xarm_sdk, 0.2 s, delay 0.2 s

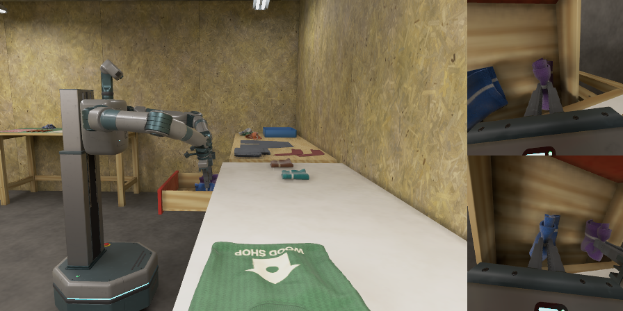R 615 -102 753, 9 29 -95, -1 96 29, 11. L 616 93 753, 9 29 -95, -1 96 29, 14. Base. Camera 777 -1892 1206, -1 99 -16, 100 1 0
right.set_servo_cartesian([614.5, -101.6, 753.0, 163.2, 4.9, 178.8])
right.set_gripper_position(73)
left.set_servo_cartesian([616.4, 93.2, 753.2, 163.2, 5.1, 178.9])
left.set_gripper_position(91)
base.move(0.0, 0.0, 0.0)

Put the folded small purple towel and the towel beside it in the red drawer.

right.set_servo_cartesian([618.7, -134.6, 718.0, 164.6, 5.1, 179.0])
right.set_gripper_position(38)
left.set_servo_cartesian([620.5, 59.6, 718.6, 165.2, 5.2, 179.1])
left.set_gripper_position(56)
base.move(-0.1, 0.0, 0.0)
